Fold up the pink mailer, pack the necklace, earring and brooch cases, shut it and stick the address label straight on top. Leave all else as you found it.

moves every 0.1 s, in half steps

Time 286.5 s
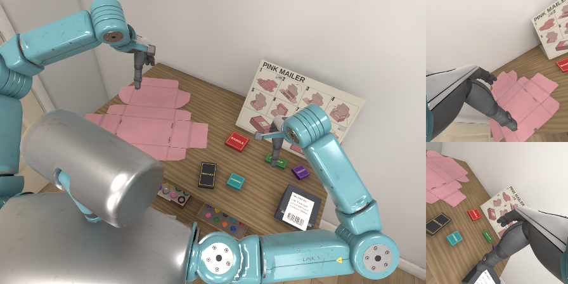C550 R553636365500600500515500599096t515488623i521606624m504606625e587629294 L458614410500600500485500401096t515512623i521394624m504394625e388594370

hold
B501503498
B503510494
B505521489
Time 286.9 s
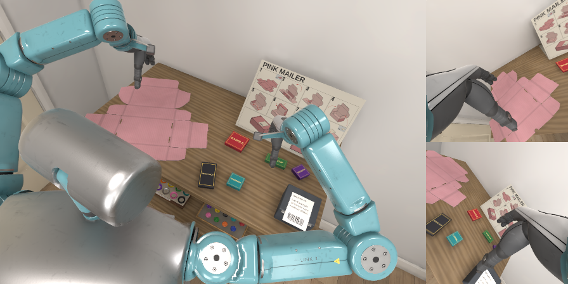C550 R552636365500600500516500599096t515488623i521606624m504606625e586629294 L458614411500600500484500401096t515512623i521394624m504394625e387594372

B507531484
B510540478
B513548474
B515555470
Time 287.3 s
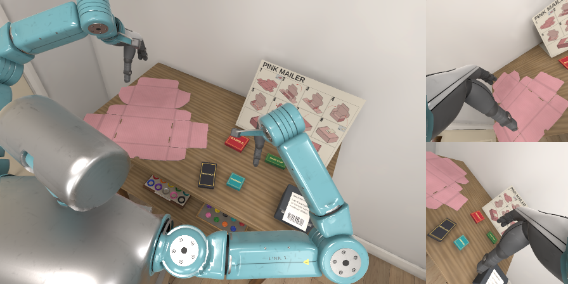C550 R540636365500600500523500597096t515488623i521606624m504606625e571629292 L449614418500600500477500403096t515512623i521394624m504394625e378594382

B516559468
B517562466
B517564465
B517564465
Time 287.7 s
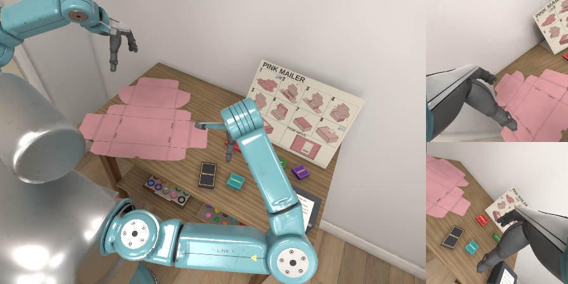C550 R523636367500600500533500594096t515488623i521606624m504606625e547629291 L438614429500600500467500406096t515512623i521394624m504394625e364594401

B517562466
B516558468
B514553470
B512547474
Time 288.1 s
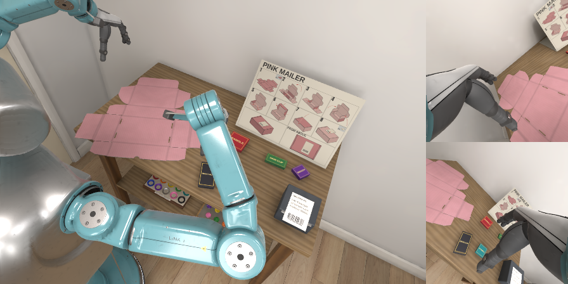C550 R508636371500600500542500591096t515488623i521606624m504606625e524629293 L430614440500600500458500409096t515512623i521394624m504394625e353594420

B510539479
B508530484
B505520488
B503510494
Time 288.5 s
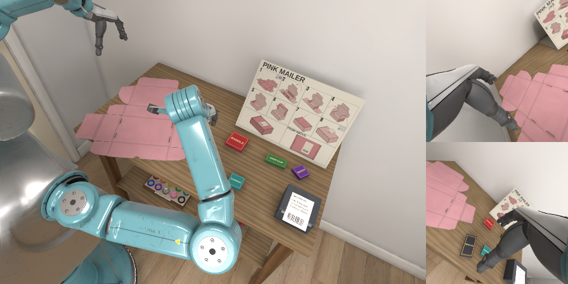C550 R501636373500600500546500589096t515488623i521606624m504606625e512629295 L426614446500600500454500411096t515512623i521394624m504394625e347594431

hold
hold
hold
hold
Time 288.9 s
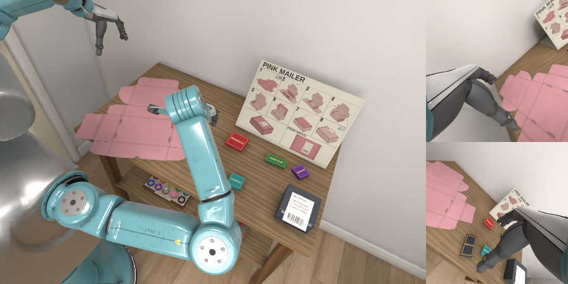C550 R501636373500600500546500589096t515488623i521606624m504606625e511629295 L426614446500600500454500411096t515512623i521394624m504394625e347594431

hold
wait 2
L500502500
R500502500
Re496490491 Le498494501
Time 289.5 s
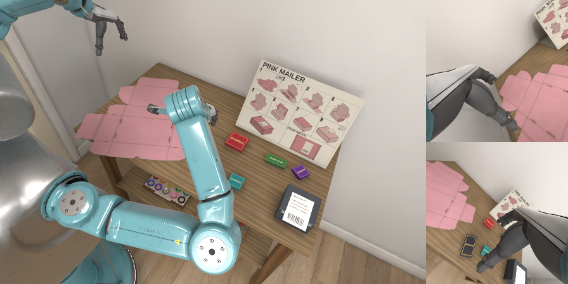C550 R501636373500600500546500589096t515488623i521606624m504606625e511629295 L426614446500600500454500411096t515512623i521394624m504394625e347594431

Re494484486 Le494488500
Re494480484 L500500500e492484500
R500504500e492478483 Le494486500
Re491474481 Le492482500
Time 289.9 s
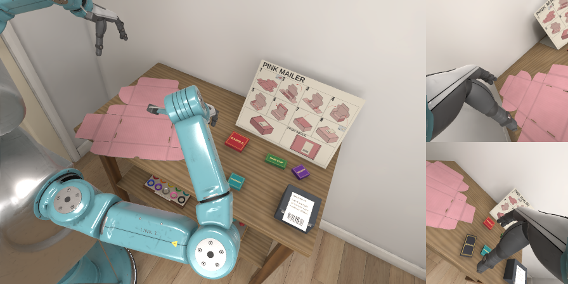C550 R501636373500600500546500589096t515488623i521606624m504606625e510625292 L426614446500600500454500411096t515512623i521394624m504394625e346591431

Re492470479 Le492480500
Re492468479 Le490476499
Re492466479 Le492476500
Re492464479 Le492476498
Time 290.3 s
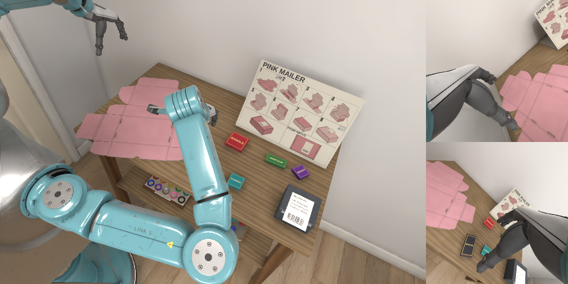C550 R501636373500600500546500589096t515488623i521606624m504606625e508618287 L426614446500600500454500411096t515512623i521394624m504394625e344586431

Re491462481 Le492476498
Re492464483 Le492476498
Re492464485 Le494476498
R500500500e494464486 Le494478498
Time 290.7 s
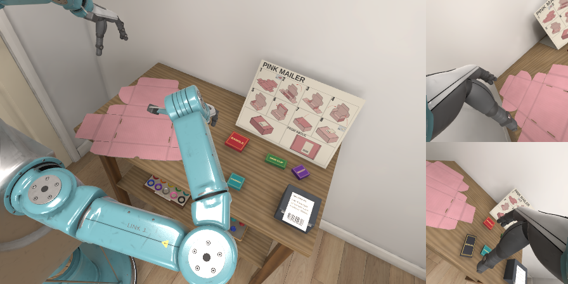C550 R501636373500600500546500589096t515488623i521606624m504606625e506611283 L426614446500600500454500411096t515512623i521394624m504394625e343581431

Re493466488 L500500500e494478498
R500498500e495470490 Le494480498
Re496476493 L500498500e496484499
Re497480495 Le498486499
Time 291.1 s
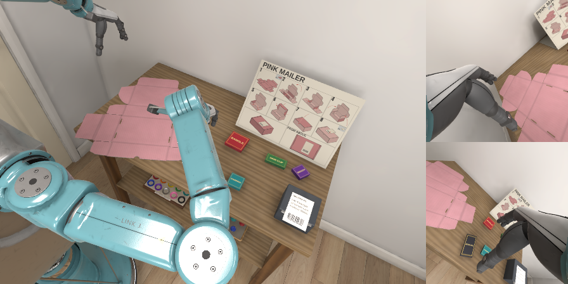C550 R501636373500600500546500589096t515488623i521606624m504606625e505604281 L426614446500600500454500411096t515512623i521394624m504394625e342577430

R500498500
Re499490498 Le498492499
L500498500
hold
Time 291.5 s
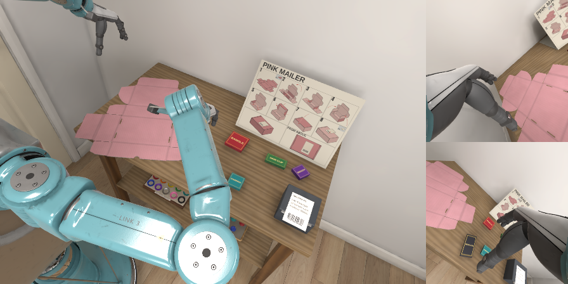C550 R501636373500600500546500589096t515488623i521606624m504606625e505602281 L426614446500600500454500411096t515512623i521394624m504394625e342575430

hold
hold
hold
R501498502
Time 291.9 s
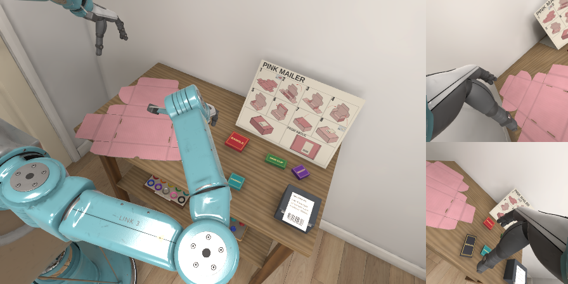C550 R501636373500600500546500589096t515488623i521606624m504606625e505602281 L426614446500600500454500411096t515512623i521394624m504394625e342575430

R505496512501498496500
R511490526502496492500 L500500500
R517484542503492488500
R518480559505490485500
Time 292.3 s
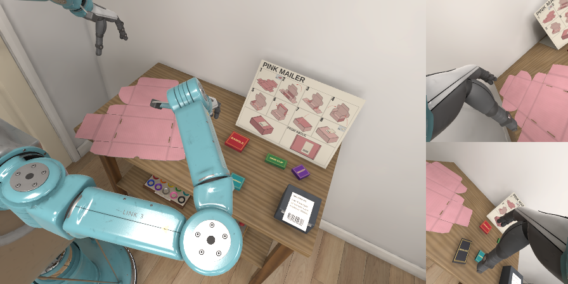C550 R504634380506600502543496590096t515488623i521606624m504606625e507602285 L426614446500600500454500411096t515512623i521394624m504394625e342575430

R520478575508490481500
R518476589510488480500e512512579
R515476598510488480500e510524588
R508482607511488482500e503536597
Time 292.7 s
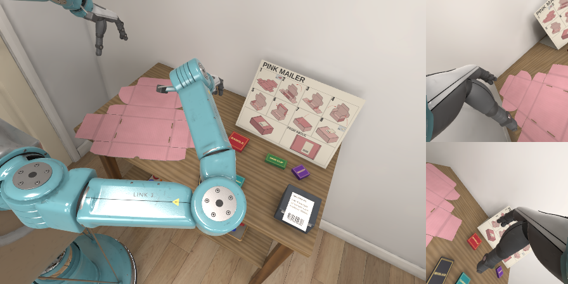C550 R508629399519598509533485593096t515488623i521606624m504606625e509604302 L426614446500600500454500411096t515512623i521394624m504394625e342575430

R505490612512488487500e495544601
R498502612511490491500e485556602
R495516609510494495500e475564601
R494534600509498498500e462574595
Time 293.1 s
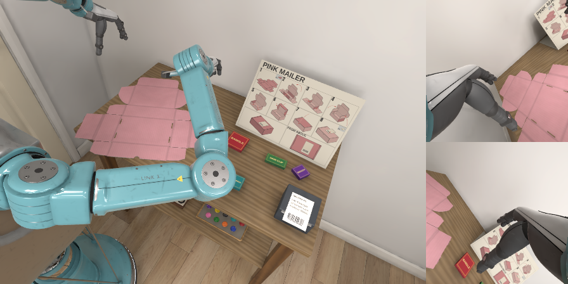C550 R508630423523596517527477594096t515488623i521606624m504606625e506615324 L426614446500600500454500411096t515512623i521394624m504394625e342575430

R491554589505500504500e451582588
R488574578500502508500e441584579
R483594564495504511500e434582568
R477610550492506514500e429580556
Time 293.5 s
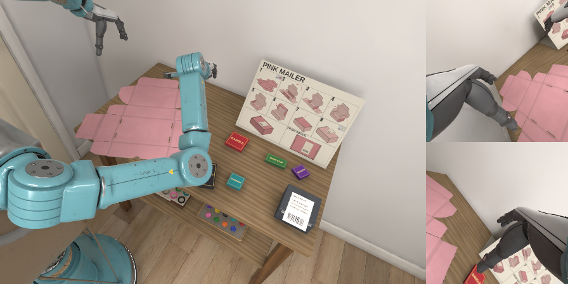C550 R504647438516598515530481593096t515488623i521606624m504606625e494632341 L426614446500600500454500411096t515512623i521394624m504394625e342575430

R471618533487506515500e426576545
R465622521485504516500e427568535
R460618509483504516500e430556525
R458606500483502514500e439546517
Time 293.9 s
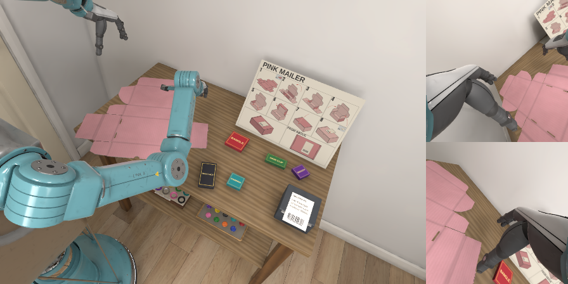C550 R496672441504600503534496594096t515488623i521606624m504606625e479646349 L426614446500600500454500411096t515512623i521394624m504394625e342575430

R462588495486502513500e449536512
R468568495489500509500e460526509
R478544496492500506500e474516505
R488522497
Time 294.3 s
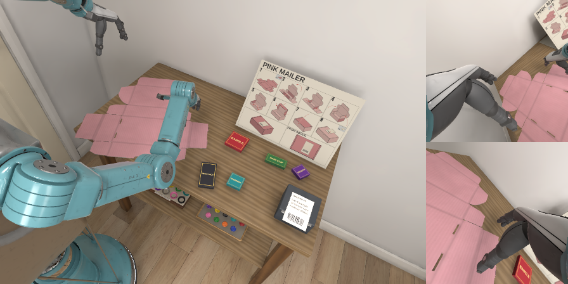C550 R490685440498600495535505594096t515488623i521606624m504606625e470652351 L426614446500600500454500411096t515512623i521394624m504394625e342575430

hold
hold
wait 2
L501502498
L503508497500504500500
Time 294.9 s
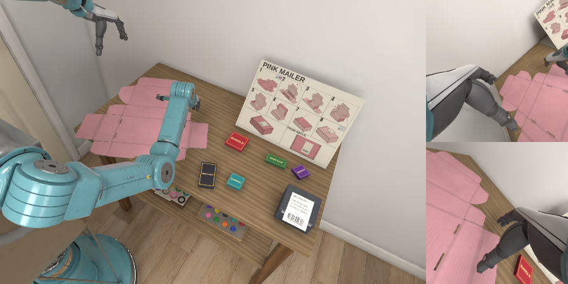C550 R490685440498600495535505594096t515488623i521606624m504606625e470653350 L426614446500600500453500411096t515512623i521394624m504394625e342575430

L506516493499508502500e507518506
L509524490499510502500e507532510
L515532486499512502500e511540512
L516538482500516500500e513550514
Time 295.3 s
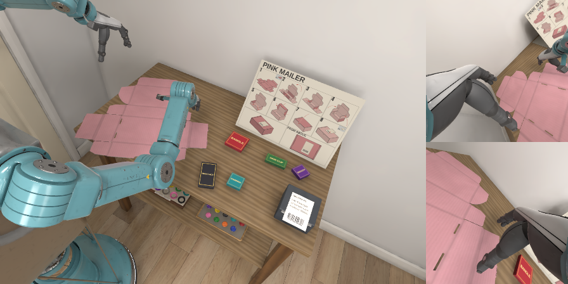C550 R490685440498600495535505594096t515488623i521606624m504606625e470652350 L429620443499600500446499416096t515512623i521394624m504394625e343581432

L517544478500518500500e511562514
L517548478500518500500e509570513
L517548478499518498500e512578510
R500500500 L515552477499518496500e508590507
